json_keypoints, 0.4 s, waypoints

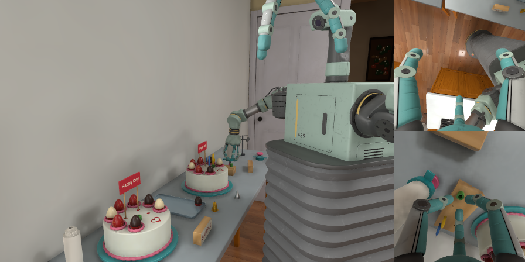R 37 -707 87, 4 -8 -100, 60 80 -5, 28, tips 0 -22 146, 18 10 146, -19 11 147. L 382 243 582, 0 0 -100, 0 -100 0, 142, tips 0 82 147, 71 -41 147, -71 -41 147. Base. Camera 667 632 522, -29 -94 -18, -95 30 -2
{"right": {"points": [32.8, -697.1, 206.9, 22.9, -726.2, 88.5, 51.6, -688.2, 86.4], "thumb": [0.0, -22.5, 146.3], "index": [18.4, 10.4, 146.2], "middle": [-18.9, 11.1, 146.9]}, "left": {"points": [381.9, 243.3, 701.7, 381.8, 162.3, 581.7, 381.7, 324.4, 581.8], "thumb": [0.0, 82.0, 146.6], "index": [71.1, -41.0, 146.5], "middle": [-71.1, -41.0, 146.5]}, "base": [0.0, 0.0, 0.000]}

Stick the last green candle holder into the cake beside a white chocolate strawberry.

{"right": {"points": [32.8, -695.0, 173.1, 22.7, -724.5, 54.7, 51.8, -686.1, 52.5], "index": [18.9, 11.0, 146.0], "middle": [-19.4, 11.3, 146.7]}, "left": {"points": [381.8, 243.8, 701.6, 381.7, 162.9, 581.5, 381.6, 325.0, 581.7]}}
